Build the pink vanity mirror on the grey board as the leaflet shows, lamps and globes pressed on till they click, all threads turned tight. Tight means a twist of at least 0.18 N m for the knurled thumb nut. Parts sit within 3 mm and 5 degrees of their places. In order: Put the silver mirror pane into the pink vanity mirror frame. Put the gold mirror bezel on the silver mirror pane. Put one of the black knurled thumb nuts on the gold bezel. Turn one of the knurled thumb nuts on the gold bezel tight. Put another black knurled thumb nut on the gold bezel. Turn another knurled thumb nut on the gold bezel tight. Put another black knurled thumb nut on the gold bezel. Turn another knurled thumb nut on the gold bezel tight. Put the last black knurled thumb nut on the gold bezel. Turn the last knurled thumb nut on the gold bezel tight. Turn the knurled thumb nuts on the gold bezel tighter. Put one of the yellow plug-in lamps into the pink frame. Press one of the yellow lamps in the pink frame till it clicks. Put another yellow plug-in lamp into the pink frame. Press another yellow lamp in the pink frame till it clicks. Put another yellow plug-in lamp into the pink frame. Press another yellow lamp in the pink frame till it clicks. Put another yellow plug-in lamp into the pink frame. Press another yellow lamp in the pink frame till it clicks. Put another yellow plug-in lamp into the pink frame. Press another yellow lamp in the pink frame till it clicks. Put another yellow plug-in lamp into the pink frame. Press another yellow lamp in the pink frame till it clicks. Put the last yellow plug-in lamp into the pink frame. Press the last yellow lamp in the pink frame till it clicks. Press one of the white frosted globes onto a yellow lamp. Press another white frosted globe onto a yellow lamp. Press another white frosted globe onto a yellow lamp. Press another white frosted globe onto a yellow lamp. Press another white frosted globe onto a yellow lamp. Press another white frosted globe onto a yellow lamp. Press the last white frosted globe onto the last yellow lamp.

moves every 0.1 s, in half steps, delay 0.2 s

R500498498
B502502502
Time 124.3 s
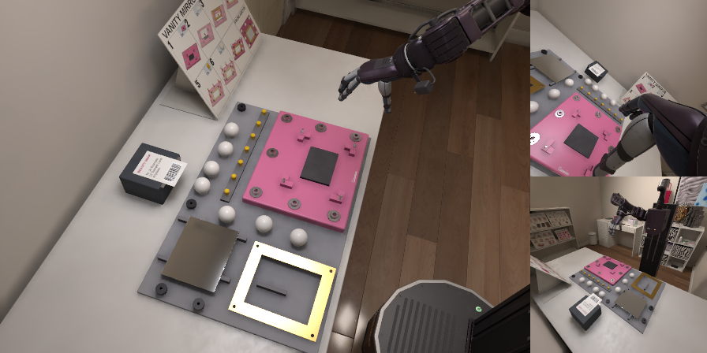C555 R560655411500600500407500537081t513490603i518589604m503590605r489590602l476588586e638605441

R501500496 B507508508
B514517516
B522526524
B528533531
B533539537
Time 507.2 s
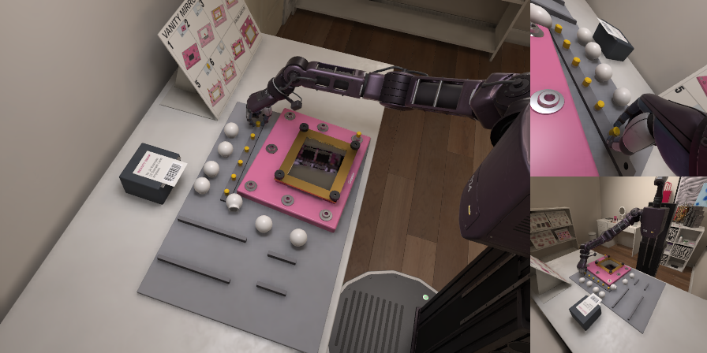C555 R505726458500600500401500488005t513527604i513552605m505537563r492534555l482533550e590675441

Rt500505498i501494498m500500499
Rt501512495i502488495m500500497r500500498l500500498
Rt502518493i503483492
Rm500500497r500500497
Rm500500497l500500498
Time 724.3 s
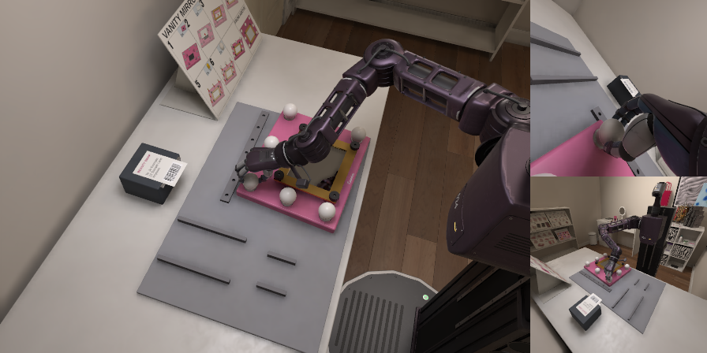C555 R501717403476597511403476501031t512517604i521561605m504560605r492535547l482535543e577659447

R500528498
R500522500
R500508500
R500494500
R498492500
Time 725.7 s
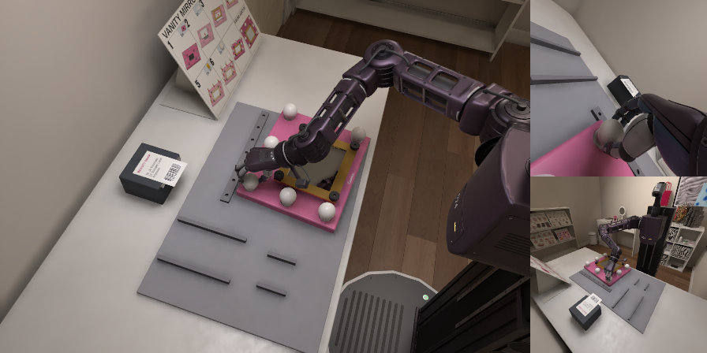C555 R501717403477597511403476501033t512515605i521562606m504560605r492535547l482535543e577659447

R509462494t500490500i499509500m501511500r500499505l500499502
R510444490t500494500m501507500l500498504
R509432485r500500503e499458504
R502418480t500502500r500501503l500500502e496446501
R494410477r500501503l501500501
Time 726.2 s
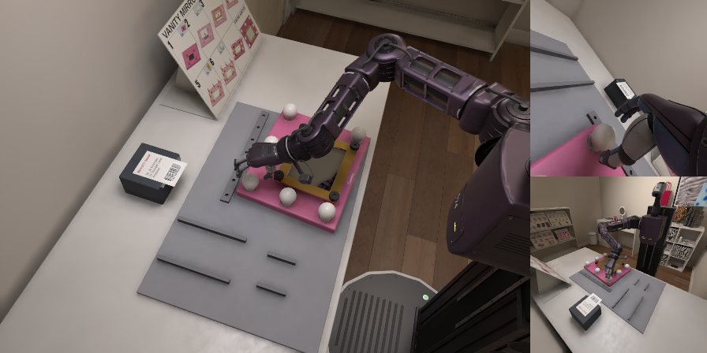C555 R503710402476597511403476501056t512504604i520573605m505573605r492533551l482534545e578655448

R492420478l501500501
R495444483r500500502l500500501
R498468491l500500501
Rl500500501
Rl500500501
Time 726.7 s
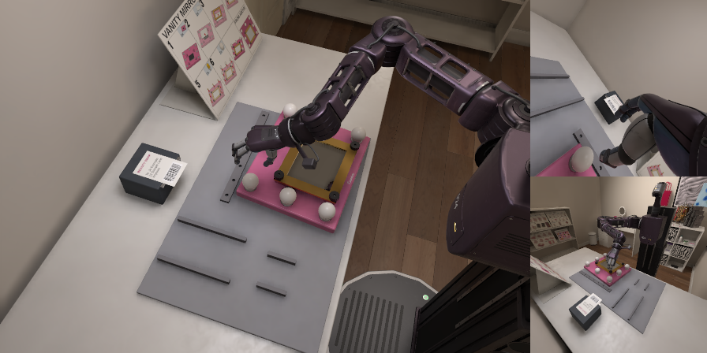C555 R502691398476597511403476501055t512506604i520573606m505573605r492534555l482533548e576643446

Rl500500501
hold
hold
hold
hold
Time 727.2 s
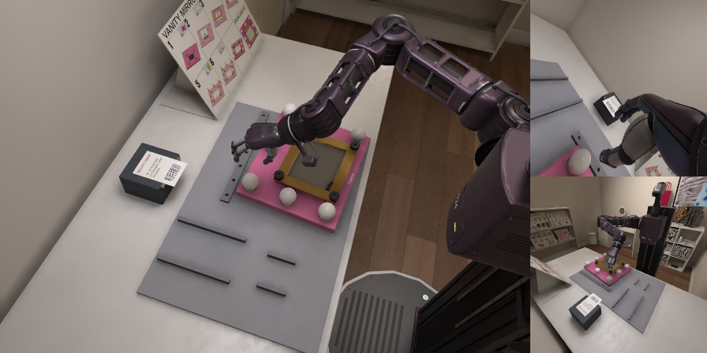C555 R502689398476597511403476501054t512506604i520573606m505573605r492534555l482533549e576642446

hold
hold
hold
hold
hold
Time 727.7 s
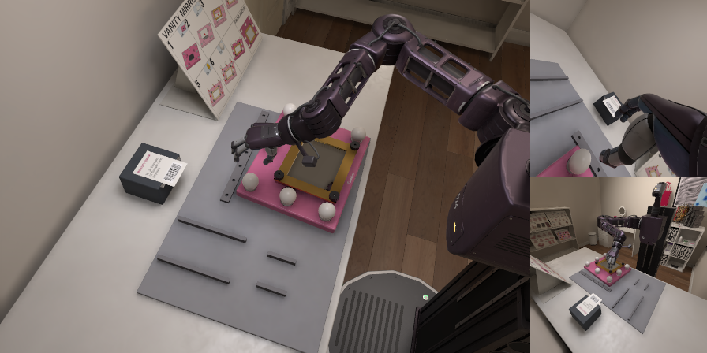C555 R502689398476597511403476501054t512506604i520573606m505573605r492534555l482533550e576642446

done
